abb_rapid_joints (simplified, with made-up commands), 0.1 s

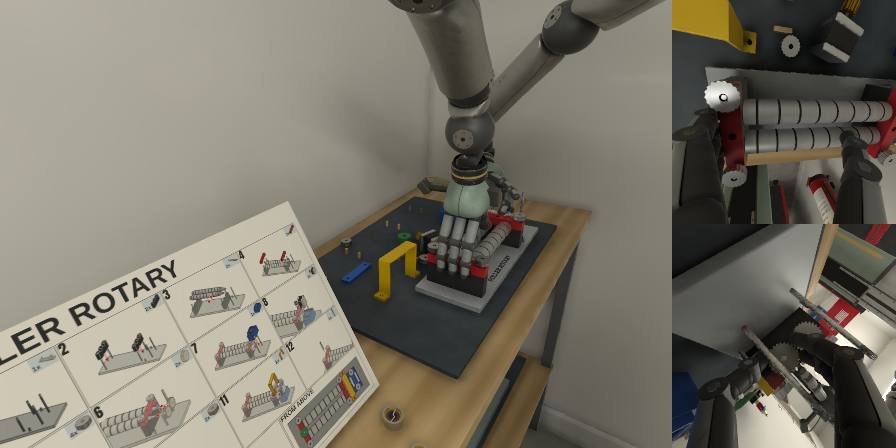R joints 65 39 -136 38 -42 87 -55, 417 -362 71, -37 79 -49, -76 5 65, 34, tips 0 -27 146, 23 15 145, 0 25 147, -23 78 145. L joints 82 -10 -120 80 -50 -2 -96, 417 -158 92, -2 -19 -98, -12 -97 19, 126, tips 0 76 145, 23 -74 146, 0 -74 146, -23 -74 147. Torso joints 935. Base. Camera 258 549 473, 50 -76 -43, -85 -52 -6
T_ROB_R: MoveAbsJ [65.1,38.8,-136.2,38.4,-42.3,87.2,-55.3], v10, fine, tool0;
T_ROB_R: g_MoveTo 33.9;
T_ROB_R: Set_thumb [0.0,-26.9,145.6];
T_ROB_R: Set_index [23.0,15.4,145.0];
T_ROB_R: Set_middle [0.0,24.7,147.2];
T_ROB_R: Set_ring [-23.0,77.5,145.3];
T_ROB_L: MoveAbsJ [81.8,-9.9,-119.6,79.8,-49.6,-2.3,-96.4], v10, fine, tool0;
T_ROB_L: g_MoveTo 126.1;
T_ROB_L: Set_thumb [0.0,75.8,144.8];
T_ROB_L: Set_index [23.0,-74.4,146.4];
T_ROB_L: Set_middle [0.0,-74.3,146.3];
T_ROB_L: Set_ring [-23.0,-74.4,146.5];
Set_torso [935.2];
Set_base [0.0,0.0,0.0];

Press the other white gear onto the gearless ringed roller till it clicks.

T_ROB_R: g_MoveTo 42.6;
T_ROB_R: Set_thumb [0.0,-32.9,145.6];
T_ROB_R: Set_index [23.0,24.4,146.0];
T_ROB_R: Set_middle [0.0,29.7,147.2];
T_ROB_R: Set_ring [-23.0,85.5,141.3];
T_ROB_L: Set_thumb [0.0,75.7,144.9];
T_ROB_L: Set_index [23.0,-73.4,146.6];
T_ROB_L: Set_middle [0.0,-73.0,146.7];
T_ROB_L: Set_ring [-23.0,-73.8,146.4];
Set_base [0.1,-0.2,0.0];
